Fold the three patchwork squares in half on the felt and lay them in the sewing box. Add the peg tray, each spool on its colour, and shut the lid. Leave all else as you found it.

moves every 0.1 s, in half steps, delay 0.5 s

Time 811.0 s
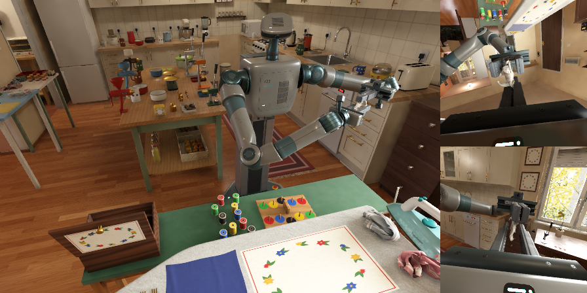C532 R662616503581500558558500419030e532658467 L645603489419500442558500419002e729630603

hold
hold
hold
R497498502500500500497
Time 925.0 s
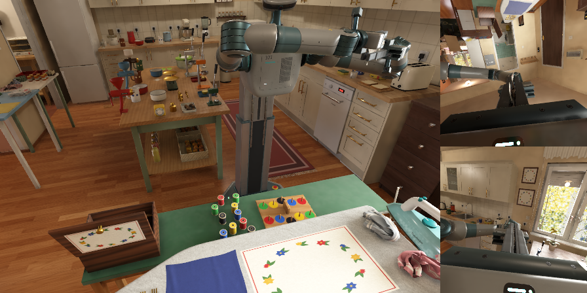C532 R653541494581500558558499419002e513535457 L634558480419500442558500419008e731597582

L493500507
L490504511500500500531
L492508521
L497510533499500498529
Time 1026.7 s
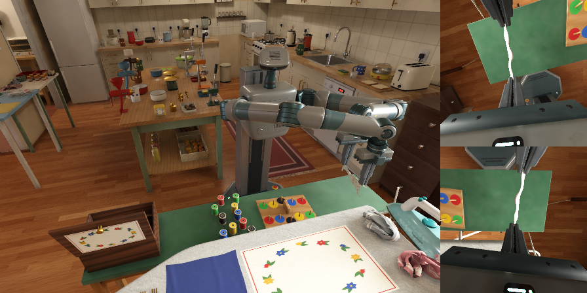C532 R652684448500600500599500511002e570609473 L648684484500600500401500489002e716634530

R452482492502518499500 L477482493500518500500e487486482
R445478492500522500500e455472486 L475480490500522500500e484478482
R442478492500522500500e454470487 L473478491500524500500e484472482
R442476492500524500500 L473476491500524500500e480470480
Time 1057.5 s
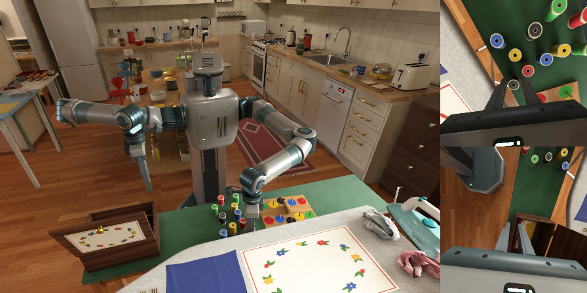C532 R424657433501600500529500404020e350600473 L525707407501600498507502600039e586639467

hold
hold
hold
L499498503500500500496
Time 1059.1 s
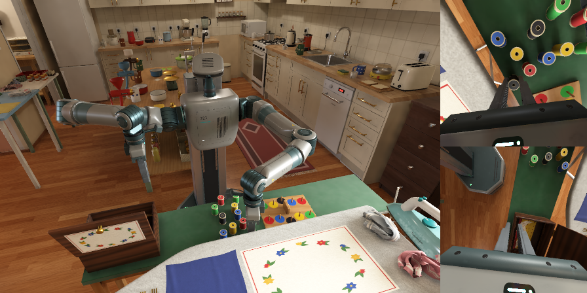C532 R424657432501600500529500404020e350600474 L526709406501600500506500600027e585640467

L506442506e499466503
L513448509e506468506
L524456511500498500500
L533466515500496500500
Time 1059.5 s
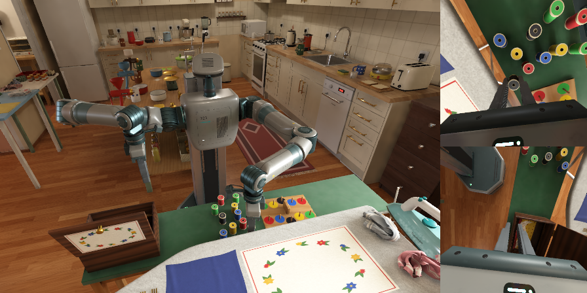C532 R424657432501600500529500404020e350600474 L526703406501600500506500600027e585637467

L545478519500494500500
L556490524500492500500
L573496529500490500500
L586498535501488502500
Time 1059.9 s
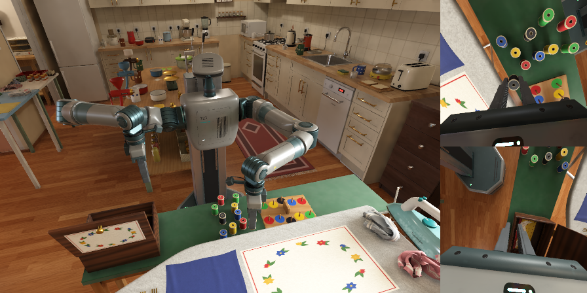C532 R424657432501600500529500404020e350600474 L527694406501600500506500600027e585631467

L600498541501486502500e583504549
L605500542500484500500e585500555
L606500544500484500500
L602500542500484500500
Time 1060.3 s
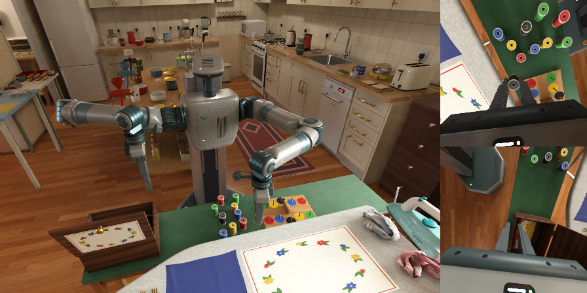C532 R424657432501600500529500404020e350600474 L534690409501600500503500600027e591629470

L590500538502486499500
L577500532502490499500
L561506525502492499500
L548512519
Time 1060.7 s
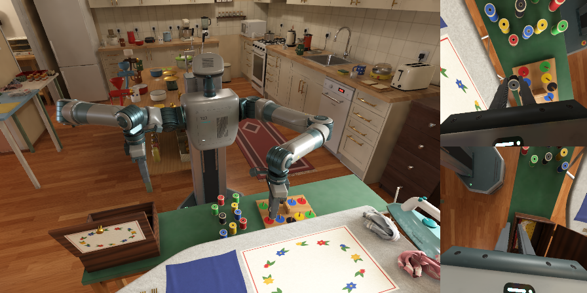C532 R424657432501600500529500404020e350600474 L549691415500600500495500600027e604630478

L536520515
L526524512
L515524509
L508522505
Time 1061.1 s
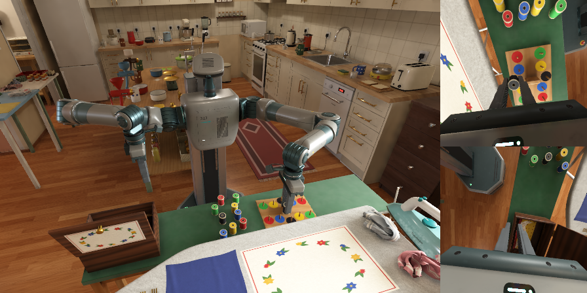C532 R424657432501600500529500404020e350600474 L564691421500600500488500599027e616630486

L502516503
hold
hold
hold
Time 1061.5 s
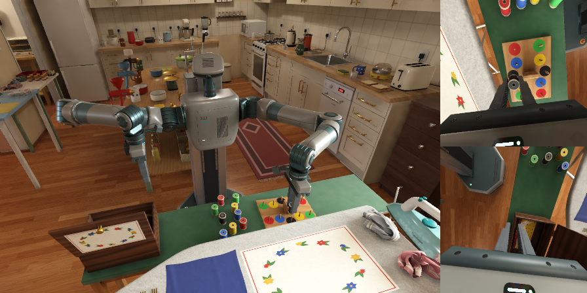C532 R424657432501600500529500404020e350600474 L570694423500600500486500599027e620632490

hold
hold
hold
L498498501
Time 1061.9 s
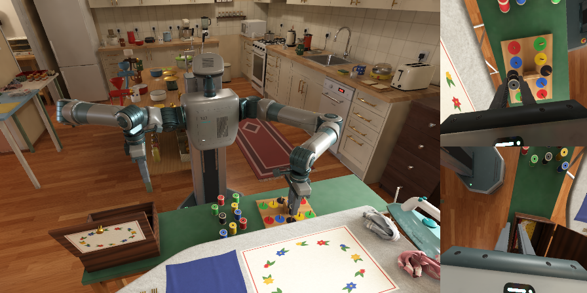C532 R424657432501600500529500404020e350600474 L570697423501600500486500599027e621634491

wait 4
L501500502
L502502499e500498500
L502504499e500500500
L502506499e495500496
L502510499
L502510499
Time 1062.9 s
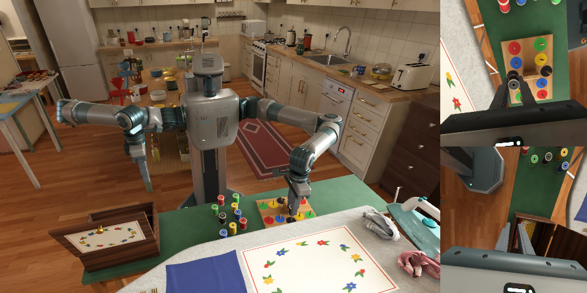C532 R424657432501600500529500404020e350600474 L570697423500600500486500599027e621634491

L501512502
L502514503
L500514504
L501510502
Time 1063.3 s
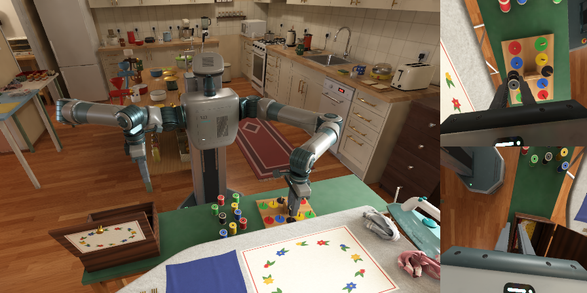C532 R424657432501600500529500404020e350600473 L570698423500600500486500599027e621634491

hold
L501502502498500501500
hold
hold
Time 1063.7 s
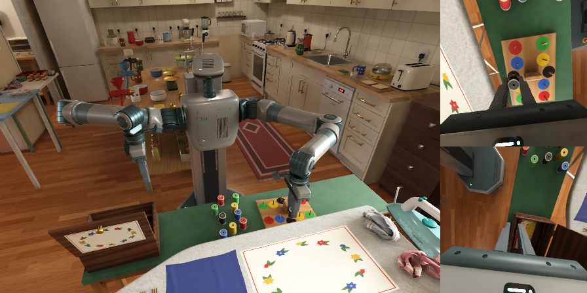C532 R424657432501600500529500404020e350601474 L570700422501600500486500599027e620635491

hold
L499502503
L499508503
L501516502
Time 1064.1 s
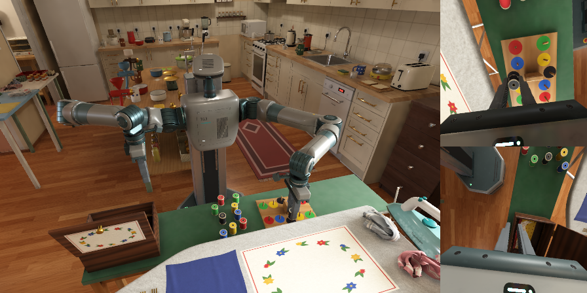C532 R424657432501600500529500404020e350601474 L570702422500600500486500599027e621636491

L501520502
L501518502
L501514502
L499508503
L499504503500500500513
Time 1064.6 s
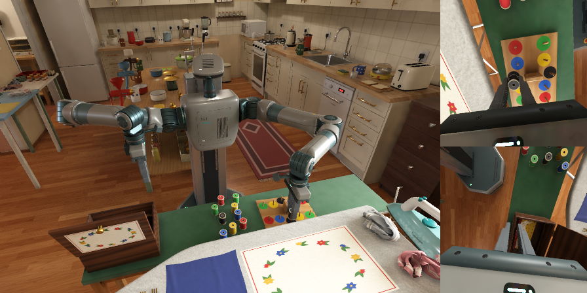C532 R424657432501600500529500404020e350601474 L570702422500600500486500599027e621636491

hold
L501500502
hold
hold
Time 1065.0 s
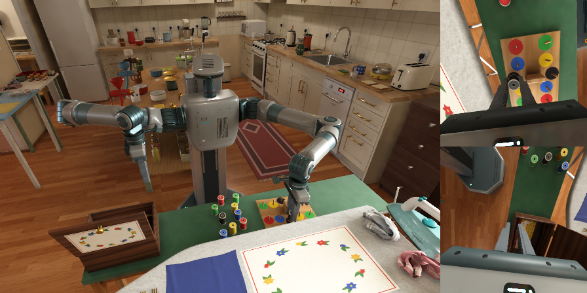C532 R424657432501600500529500404020e350601474 L570705422500600500486500599027e621638491

hold
hold
hold
L499486503
L499472503
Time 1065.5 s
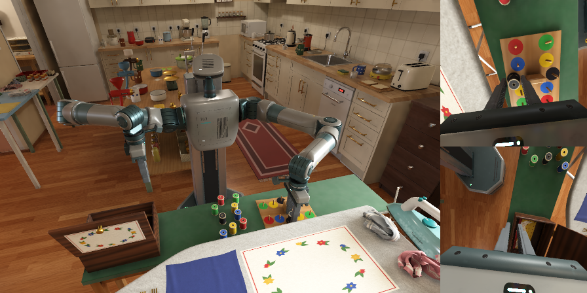C532 R424657432501600500529500404020e350601474 L570706422500600500486500599040e621639491

L499454503
L498444501500498500500
L488442500500494500500
L473448498500488500500
L460464500500482500500
L451478498500478500503e468480473
L444492498500472500500e468490473
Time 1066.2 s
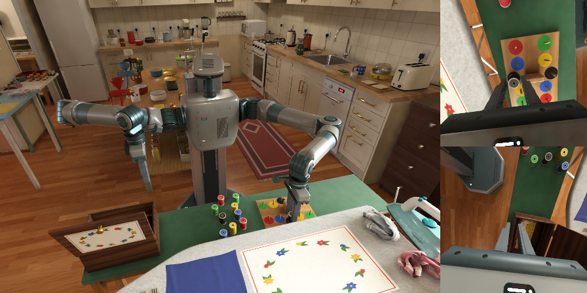C532 R424657432501600500529500404020e350601474 L570703422500600500486500599040e621637491

L441496497500468500500e464492469
L437498497500464500500
L434498497500462500500
L431500496500460500500
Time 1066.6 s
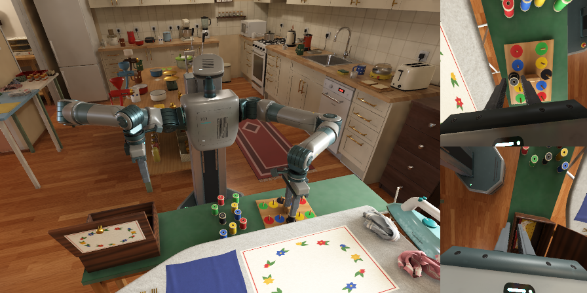C532 R424657432501600500529500404020e350601474 L566694422500600500481500598040e619633489

L430500495498458501500
L429498496498456501500
L431498496498456501500
L431498496500456500500
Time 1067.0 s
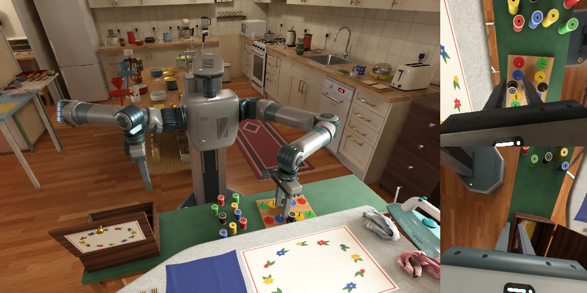C532 R424657432501600500529500404020e350601474 L557694421500600500464500593043e613631485

L433500495500458500500e450492470
L436500496500460500500
L438500496500462500500
L444498498498466501500
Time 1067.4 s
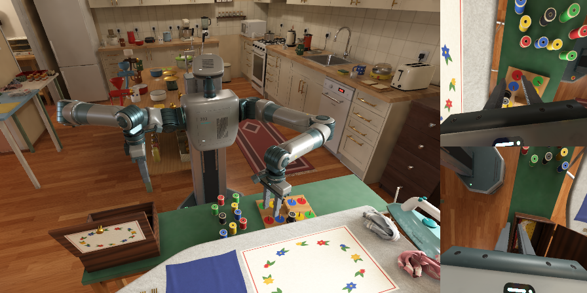C532 R424657432501600500529500404020e350601474 L546694420501600500444501583043e607631479

L448500497498470501500
L454500498498476501500
L458500498500480500500
L464504499500484500500
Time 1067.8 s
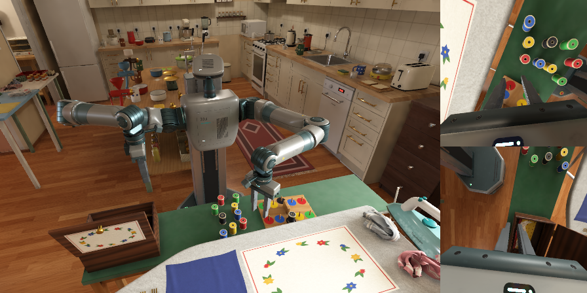C532 R424657432501600500529500404020e350601474 L534694419501600500425501566043e599629474

L469510500501488502500
L477520501499492503500
L481526500498494501500
L488534500
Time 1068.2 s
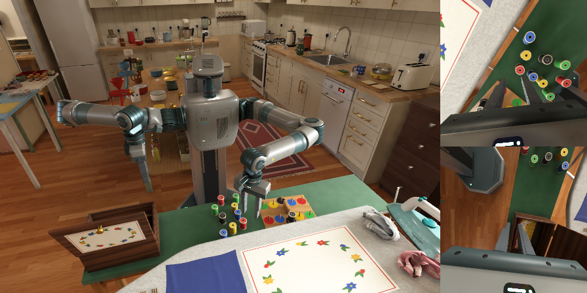C532 R424657432501600500529500404020e350601474 L525694418501600500415501552043e592629471

L494540502500498500500
L499546503e498526497
L501548502e498526497
L504540502
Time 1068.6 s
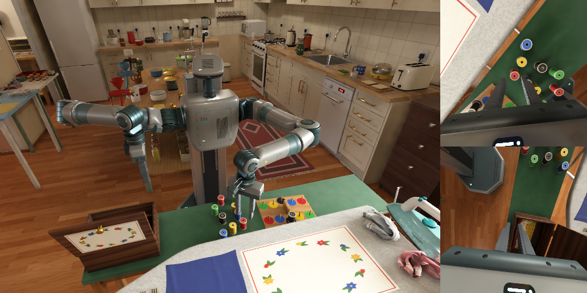C532 R424657432501600500529500404020e350601474 L520696417500600500411500545043e588630469

L502532503
L501518502
L501508502
hold
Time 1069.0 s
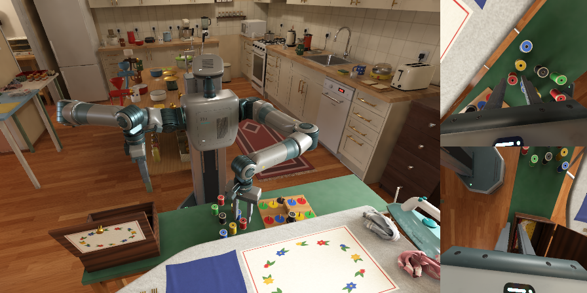C532 R424657432501600500529500404020e350601474 L518702417500600500410500544043e587634468

hold
L502498503500500500496
hold
L502498503500500500496
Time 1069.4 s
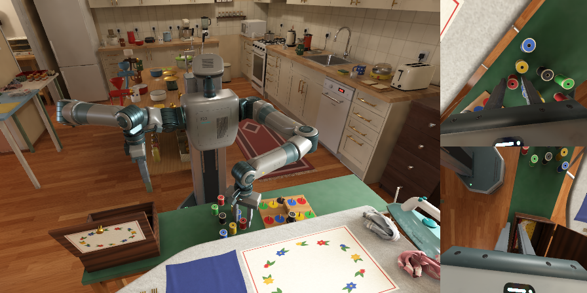C532 R424657432501600500529500404020e350601474 L518708417500600500410500543043e587637467

hold
L501498502500500500496
hold
L501498502500500500496
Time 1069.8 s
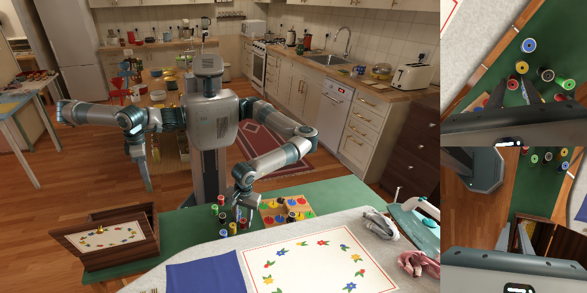C532 R424657432501600500529500404020e350601474 L518709417500600500410500544039e587637467

hold
L501498502498500501496
hold
hold
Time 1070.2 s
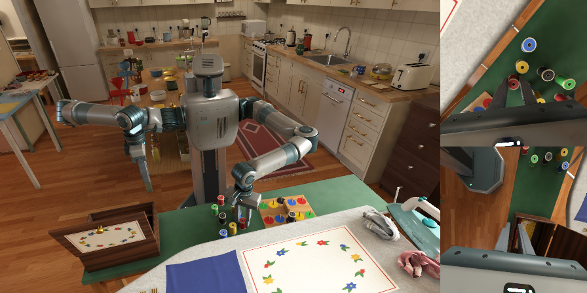C532 R424657432501600500529500404020e350601474 L518709417500600500410500544031e587637467

L499498503500500500500
hold
hold
hold
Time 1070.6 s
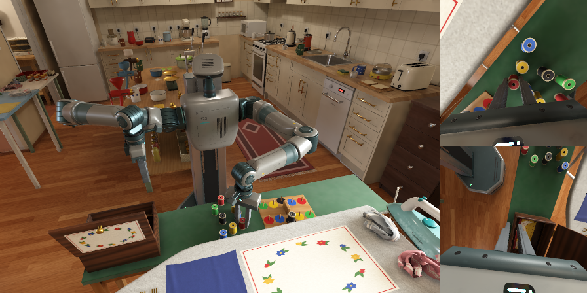C532 R424657432501600500529500404020e350601474 L518709417500600500410500544029e587637467

hold
L502488503
L502478503
L502460503
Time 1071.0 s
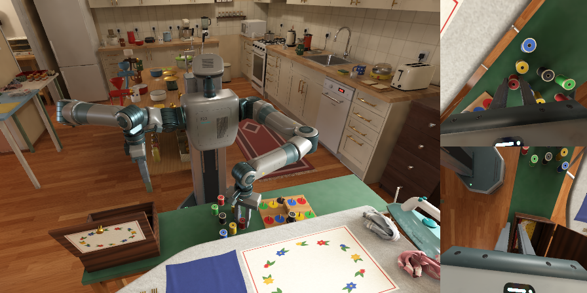C532 R424657432501600500529500404020e350601474 L518709417500600500410500544029e587637467

L501446502
L501440502
L501440502
L505444504500502500500
L508448502500506500500
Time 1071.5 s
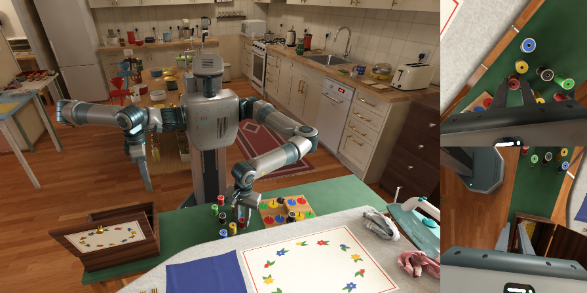C532 R424657432501600500529500404020e350601474 L518707417500600500410500543029e587636468

L515458505500512500500
L519466504500516500500e510480508
L523478507500520500500
L526488507500522500500
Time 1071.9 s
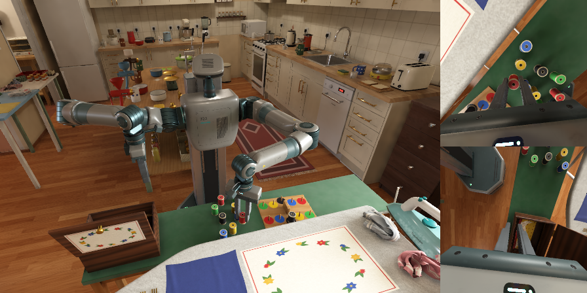C532 R424657432501600500529500404020e350601474 L518699417500600500410500544029e587632468

L530496510500528500500
L533498510500532500500
L535498511500538500500
L538498511500542500500
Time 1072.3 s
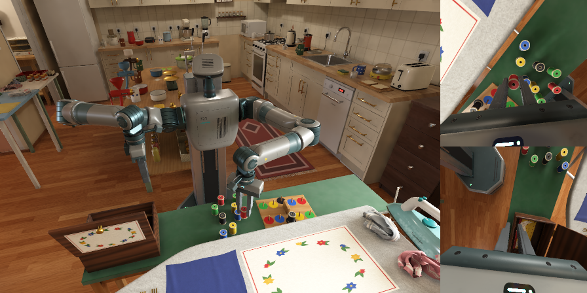C532 R424657432501600500529500404020e350601474 L520692418500600500412500548029e588628469

L540498510500544500500
L541498512500546500500
L542498511500546500500
L544500513500548500500e530502517
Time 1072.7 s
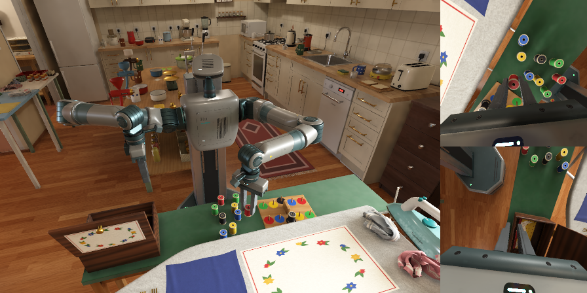C532 R424657432501600500529500404020e350601474 L524690418500600500420500560029e592627471

L542500511500546500500
L542500511500544500500
L540498510500540500500
L538498511500536500500
